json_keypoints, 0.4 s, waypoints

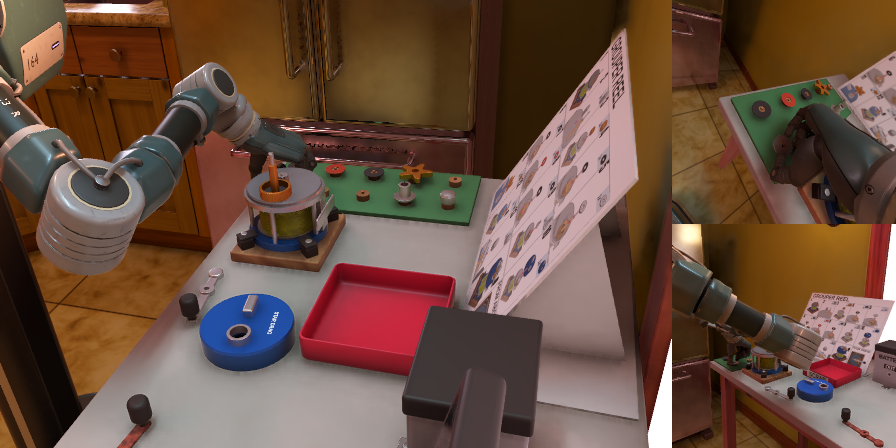R 441 45 14, -3 8 -100, 93 37 0, 18, tips 17 23 107, 17 67 108, 6 44 74, -10 40 66, -21 39 59. Base. Camera 640 -951 554, -10 85 -52, 99 8 -6
{"arm": {"points": [444.3, 35.4, 133.6, 423.5, 38.2, 13.9, 458.4, 52.1, 14.1], "thumb": [16.8, 22.9, 106.6], "index": [17.2, 67.3, 107.7], "middle": [6.3, 43.6, 73.7], "ring": [-9.6, 39.8, 65.6], "little": [-21.2, 39.2, 59.1]}, "base": [0.0, 0.0, 0.000]}

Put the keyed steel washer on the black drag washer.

{"arm": {"points": [444.3, 35.3, 133.5, 430.6, 41.0, 13.9, 451.3, 49.2, 14.0], "thumb": [16.8, 26.9, 104.8], "index": [18.1, 62.2, 105.9], "middle": [6.3, 43.6, 68.5], "ring": [-9.6, 39.8, 61.3], "little": [-20.9, 39.2, 55.0]}, "base": [-0.1, 0.0, 0.000]}
